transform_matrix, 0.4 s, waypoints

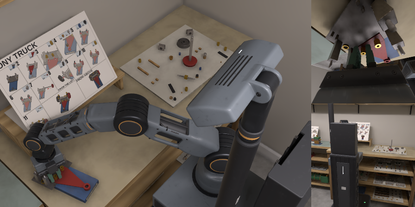R 489 363 49, -19 5 -98, -26 -97 0, 16. Base. Camera -205 616 1186, 43 -49 -76, -75 -66 0
matrix: 0.947 -0.261 -0.188 0.489 -0.256 -0.965 0.051 0.363 -0.195 0.000 -0.981 0.049; gripper: 0.016
base: 0.000 0.000 0.000

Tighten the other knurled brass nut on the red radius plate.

matrix: 0.947 -0.260 -0.188 0.476 -0.255 -0.966 0.051 0.371 -0.195 0.000 -0.981 0.052
base: 0.000 0.000 -0.001
